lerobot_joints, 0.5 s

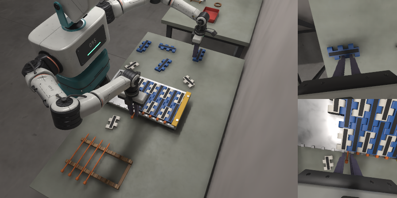R joints 106 27 -111 113 -82 72 -9, 386 -86 916, 0 0 -100, 100 2 0, 20. L joints 99 61 -119 65 -76 73 4, 504 517 865, 0 0 -100, 4 -100 0, 19. Torso joints 365. Base. Camera 716 -577 1827, -27 53 -80, 90 45 0
{"right_j1.pos": 106.3, "right_j2.pos": 27.1, "right_j3.pos": -111.0, "right_j4.pos": 113.0, "right_j5.pos": -81.7, "right_j6.pos": 72.5, "right_j7.pos": -9.2, "right_grip.pos": 15, "left_j1.pos": 99.2, "left_j2.pos": 60.7, "left_j3.pos": -119.2, "left_j4.pos": 65.0, "left_j5.pos": -76.5, "left_j6.pos": 73.0, "left_j7.pos": 3.6, "left_grip.pos": 15, "t1.pos": 365.4, "forward.pos": 0.0, "left.pos": 0.0, "turn_left.pos": 0.0}

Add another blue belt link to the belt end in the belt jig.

{"right_j1.pos": 106.8, "right_j2.pos": 32.4, "right_j3.pos": -111.8, "right_j4.pos": 115.6, "right_j5.pos": -82.5, "right_j6.pos": 72.9, "right_j7.pos": -11.9, "right_grip.pos": 15, "left_j1.pos": 99.3, "left_j2.pos": 60.8, "left_j3.pos": -119.2, "left_j4.pos": 65.1, "left_j5.pos": -76.5, "left_j6.pos": 73.0, "left_j7.pos": 3.6, "left_grip.pos": 0, "t1.pos": 365.4, "forward.pos": 0.0, "left.pos": 0.0, "turn_left.pos": 0.0}
